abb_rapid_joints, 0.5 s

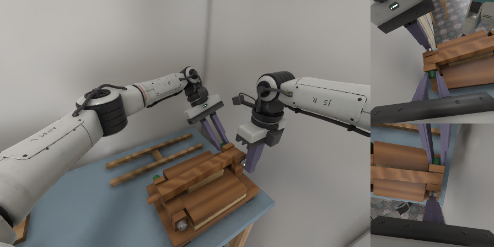R joints 104 -7 -115 50 -62 80 -8, 551 32 128, 0 0 -100, 85 -52 0, 0. L joints 86 22 -85 35 -57 87 -114, 611 137 131, -11 -60 -79, -83 50 -26, 22. Torso joints 361. Base. Camera 148 41 529, 73 38 -56, 47 -89 0
T_ROB_R: MoveAbsJ [103.8,-6.6,-114.9,49.6,-61.9,79.7,-8.0], vmax, fine, tool0;
T_ROB_R: g_MoveTo 0.0;
T_ROB_L: MoveAbsJ [85.6,22.2,-85.1,35.2,-57.2,87.5,-114.5], vmax, fine, tool0;
T_ROB_L: g_MoveTo 22.3;
Set_torso [361.2];
Set_base [0.0,0.0,0.0];

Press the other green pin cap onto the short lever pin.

T_ROB_R: MoveAbsJ [103.5,-8.1,-114.7,47.3,-62.0,80.0,-8.3], vmax, fine, tool0;
T_ROB_R: g_MoveTo 0.3;
T_ROB_L: MoveAbsJ [85.4,21.9,-84.9,35.8,-57.0,87.6,-113.8], vmax, fine, tool0;
T_ROB_L: g_MoveTo 1.1;
Set_base [-0.1,-0.1,0.0];
